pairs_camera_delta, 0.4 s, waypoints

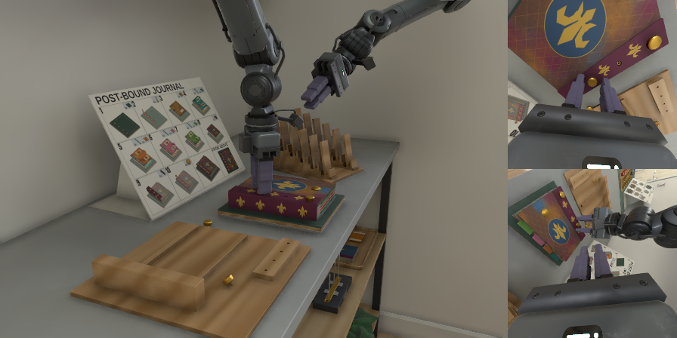R 130 -159 1058, -59 70 -41, -36 -68 -64, 13. L 16 34 989, 1 96 30, 33 28 -90, 32. Base. Camera 1220, -1 -96 -29

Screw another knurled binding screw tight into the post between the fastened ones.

R: position x=+0 y=+0 z=+0 | L: position x=-45 y=+0 z=-37 rotation rx=+0.0 ry=-19.1 rz=-5.8 | base forward=+0 left=+0 turn_left=+0.0
